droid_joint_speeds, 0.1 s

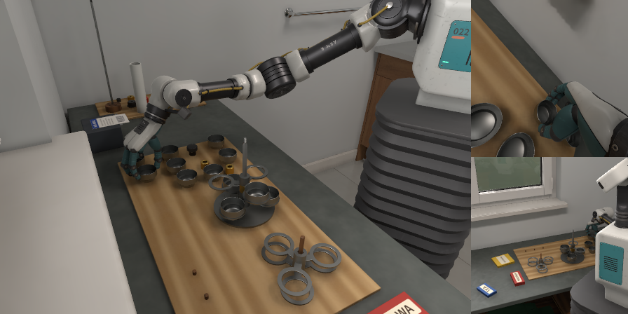R joints 31 50 59 50 -59 -10, 502 -649 820, 0 0 -100, 97 -25 0, 48, tips 15 15 124, 24 78 125, 6 78 125, -10 40 65, -21 40 59. Torso joints 304. Base. Camera 1007 -39 1320, -72 -46 -52, -53 85 0

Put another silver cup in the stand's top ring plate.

[0.00, 0.00, 0.00, 0.00, 0.00, 0.00, 0.67, 0.000, 0.000, 0.000, 0.000, 0.000, 0.000, 0.000, -0.010, -0.005, 0.000, 0.000, 0.000, 0.002, 0.000, -0.014, 0.000, 0.000, 0.000, 0.00]
